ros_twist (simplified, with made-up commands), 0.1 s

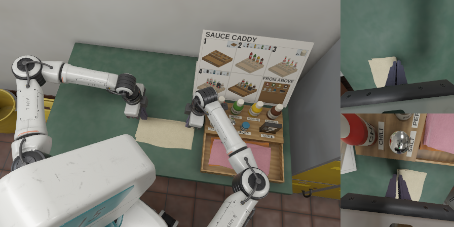R 510 12 846, -6 13 -99, -91 -42 0, 8. L 427 186 850, 6 -14 -99, 91 43 0, 2. Base. Camera 144 -129 1838, 33 21 -92, 57 -82 1

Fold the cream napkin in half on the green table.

right_twist: {linear: {x: 0.003, y: 0.004, z: -0.002}, angular: {x: 0.00, y: 0.00, z: 0.00}}
right_gripper: {position: 0.007}
left_twist: {linear: {x: 0.005, y: 0.003, z: -0.001}, angular: {x: 0.00, y: 0.00, z: 0.00}}
left_gripper: {position: 0.000}
cmd_vel: {linear: {x: 0.000, y: 0.000}, angular: {z: 0.00}}
